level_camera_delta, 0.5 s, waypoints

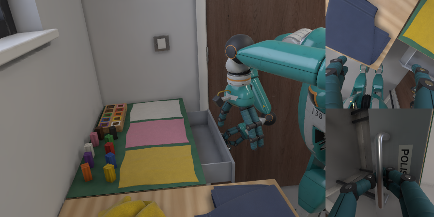R 240 710 1115, -89 46 -4, -46 -89 -3, 0, tips 0 -4 143, 12 0 143, -12 0 143. L 176 384 650, 0 100 0, -46 0 89, 126, tips 0 75 145, 12 -74 147, -12 -74 147. Base. Camera 1415, -4 41 91, 100 10 0

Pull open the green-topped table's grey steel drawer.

R543498501500500499500t500525483i500484490m500484490 L501500500500500500500
